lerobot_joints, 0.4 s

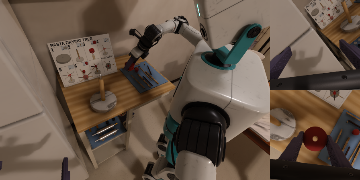R joints 92 43 -83 126 -110 96 87, 456 -157 234, 44 -5 -90, -11 -99 1, 59. L joints -22 46 64 107 113 -85 105, 383 460 317, 74 -58 -33, -67 -61 -43, 128. Torso joints 397. Base. Camera 143 439 716, 28 -64 -72, -88 -48 9
{"right_j1.pos": 92.1, "right_j2.pos": 42.7, "right_j3.pos": -82.9, "right_j4.pos": 126.0, "right_j5.pos": -110.0, "right_j6.pos": 95.7, "right_j7.pos": 87.2, "right_grip.pos": 46, "left_j1.pos": -22.0, "left_j2.pos": 46.3, "left_j3.pos": 64.0, "left_j4.pos": 107.0, "left_j5.pos": 112.9, "left_j6.pos": -84.6, "left_j7.pos": 105.4, "left_grip.pos": 100, "t1.pos": 397.3, "forward.pos": 0.0, "left.pos": 0.0, "turn_left.pos": 0.0}

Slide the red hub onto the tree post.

{"right_j1.pos": 93.4, "right_j2.pos": 35.1, "right_j3.pos": -80.3, "right_j4.pos": 116.0, "right_j5.pos": -107.1, "right_j6.pos": 89.5, "right_j7.pos": 68.2, "right_grip.pos": 38, "left_j1.pos": -22.0, "left_j2.pos": 46.3, "left_j3.pos": 64.0, "left_j4.pos": 106.9, "left_j5.pos": 113.0, "left_j6.pos": -84.6, "left_j7.pos": 105.4, "left_grip.pos": 100, "t1.pos": 397.3, "forward.pos": 0.0, "left.pos": 0.0, "turn_left.pos": 0.0}
